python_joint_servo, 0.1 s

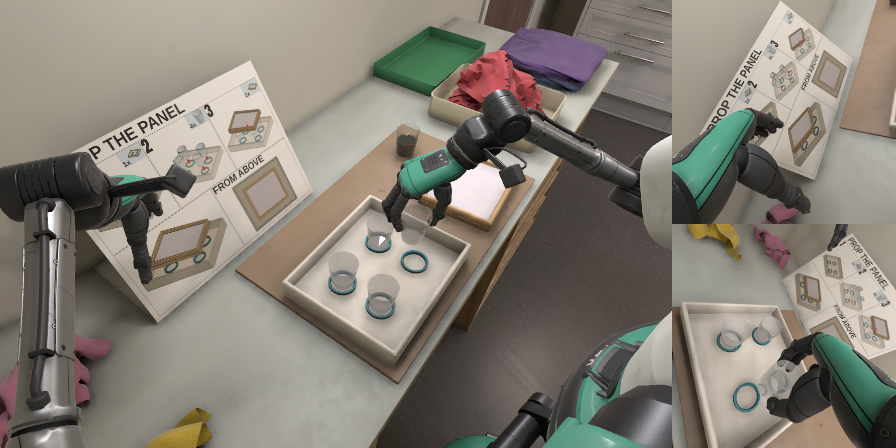R joints 53 44 -39 121 69 -81 2, 451 -85 127, 0 0 -100, 56 83 0, 44, tips 15 16 125, 23 75 126, 6 75 126, -10 41 64, -21 39 57. L joints 99 60 -77 84 93 -67 -6, 606 297 215, 1 -1 -100, -88 48 -1, 96, tips 15 12 123, 21 -106 124, 4 -106 125, -13 -107 122, -28 -104 102. Torso joints 236. Camera 149 355 666, 52 -45 -73, -64 -77 2
right.servo_j([0.933, 0.775, -0.674, 2.112, 1.206, -1.416, 0.029])
right.gripper.move(0.044)
right.move_thumb(0.015, 0.016, 0.125)
right.move_index(0.023, 0.075, 0.126)
right.move_middle(0.006, 0.075, 0.126)
right.move_ring(-0.010, 0.041, 0.064)
right.move_little(-0.021, 0.039, 0.057)
left.servo_j([1.736, 1.054, -1.339, 1.460, 1.625, -1.177, -0.097])
left.gripper.move(0.096)
left.move_thumb(0.015, 0.012, 0.123)
left.move_index(0.021, -0.106, 0.124)
left.move_middle(0.004, -0.106, 0.125)
left.move_ring(-0.013, -0.107, 0.122)
left.move_little(-0.028, -0.104, 0.102)
torso.move(0.236)

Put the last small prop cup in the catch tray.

right.servo_j([0.834, 0.831, -0.675, 2.153, 1.186, -1.348, 0.002])
right.gripper.move(0.042)
right.move_thumb(0.015, 0.018, 0.125)
right.move_middle(0.006, 0.074, 0.126)
right.move_little(-0.021, 0.039, 0.058)
left.servo_j([1.735, 1.053, -1.340, 1.457, 1.624, -1.176, -0.098])
